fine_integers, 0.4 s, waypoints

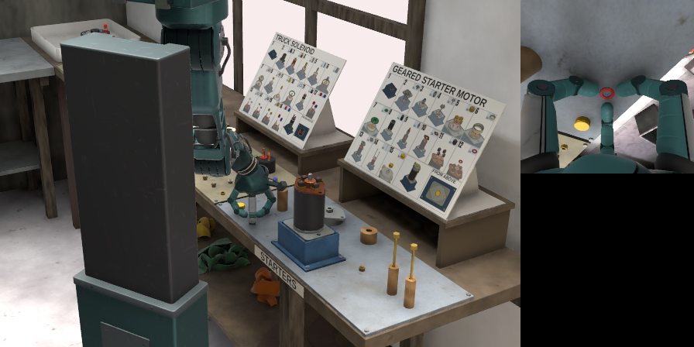R 528 144 -2, 0 0 -100, -88 47 0, 28, tips 0 -22 136, 19 11 136, -19 11 136. Base. Camera -1072 -815 951, 79 46 -40, 50 -86 0
52756,14438,-238,-16136,26927,12,2757,0,-2187,13615,1922,1110,13612,-1921,1109,13613,0,0,0

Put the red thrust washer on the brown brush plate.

52716,14434,-263,-16125,26921,15,1808,0,-1588,13619,1521,909,13611,-1523,910,13615,-4,0,-2
